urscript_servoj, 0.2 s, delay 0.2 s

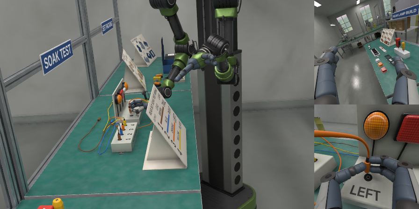R joints -13 -37 94 18 20 76, 364 -271 881, 81 -56 -21, -54 -83 14, 4, tips 0 -9 126, 12 12 130, -12 12 131. L joints 31 0 131 34 -68 46, 572 464 1253, 81 58 -7, 50 -75 -43, 126, tips 0 75 145, 12 -74 147, -12 -74 147. Torso joints 734. Base. Camera 1475 1314 1556, -61 -73 -32, -75 66 -9
servoj([-0.2207, -0.6541, 1.6449, 0.3113, 0.3477, 1.3321]) # right
rq_move(246) # right
set_thumb([0.000, -0.009, 0.126]) # right
set_index([0.012, 0.012, 0.130]) # right
set_middle([-0.012, 0.012, 0.131]) # right
servoj([0.5467, 0.0040, 2.2922, 0.5998, -1.1942, 0.8008]) # left
rq_move(0) # left
set_thumb([0.000, 0.075, 0.145]) # left
set_index([0.012, -0.074, 0.147]) # left
set_middle([-0.012, -0.074, 0.147]) # left
set_torso([0.734])
set_base([0.000, 0.000, 0.0000])

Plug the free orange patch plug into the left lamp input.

servoj([-0.2205, -0.6462, 1.6112, 0.3152, 0.3988, 1.3243]) # right
rq_move(255) # right
set_thumb([0.000, 0.002, 0.119]) # right
set_index([0.012, 0.000, 0.124]) # right
set_middle([-0.012, -0.001, 0.123]) # right
servoj([0.5466, 0.0036, 2.2921, 0.5999, -1.1933, 0.8005]) # left
set_base([0.000, 0.000, -0.0002])
